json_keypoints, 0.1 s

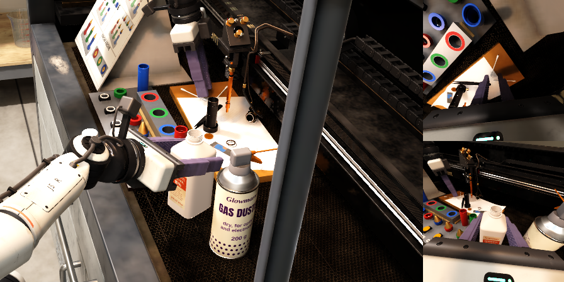R 569 63 106, 64 67 -37, 72 -69 0, 60. L 566 402 46, 29 -5 -96, 18 98 0, 25. Base. Camera 559 -793 726, 2 82 -57, 100 3 8
{"right": {"points": [491.5, -18.0, 150.0, 539.8, 90.3, 105.9, 597.6, 34.9, 105.6]}, "left": {"points": [531.4, 407.9, 160.5, 570.0, 424.2, 45.8, 561.7, 379.6, 45.7]}, "base": [0.0, 0.0, 0.000]}

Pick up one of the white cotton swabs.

{"right": {"points": [491.6, -17.9, 149.7, 544.3, 86.2, 105.8, 593.4, 39.1, 105.7]}, "left": {"points": [530.1, 407.4, 148.5, 568.6, 423.7, 33.8, 560.4, 379.1, 33.7]}}
